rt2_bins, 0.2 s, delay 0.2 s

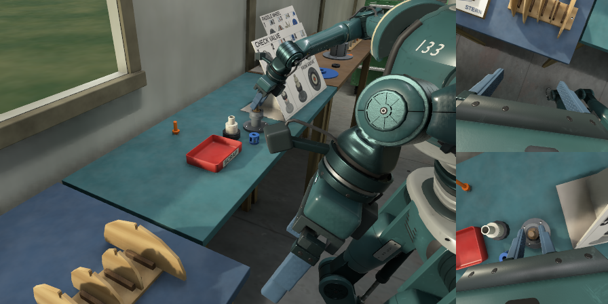R 415 -427 90, 44 -24 -87, -47 -88 1, 28. L 334 353 221, 41 2 -91, -24 -96 -13, 110. Base. Camera 363 655 538, 12 -85 -51, -99 -14 -1

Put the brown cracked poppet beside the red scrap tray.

0 128 128 128 128 128 128 255 128 128 128 128 128 128 0 128 128 128
